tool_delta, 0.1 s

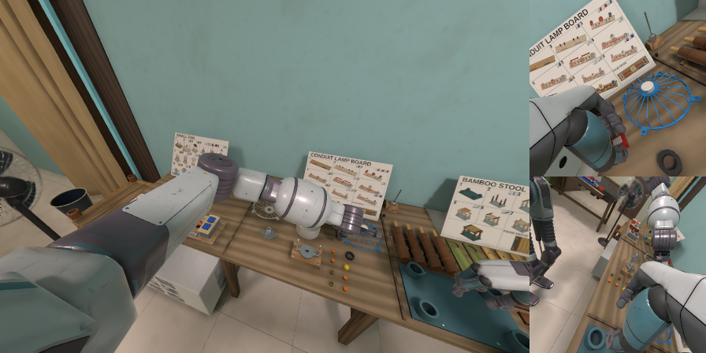R 551 530 182, 1 100 0, -91 1 41, 27, tips 21 25 154, 22 91 155, 9 55 92. L 337 679 481, 1 100 0, -36 0 -93, 19, tips 22 -39 153, 34 -78 155, 9 -78 154. Base. Camera 1550, 0 60 80, 100 0 0

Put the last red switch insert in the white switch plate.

R500500500500500500501t501500500i500500500m500500499 L499500487500500498485t502483495i499509497m500508497 B500500500
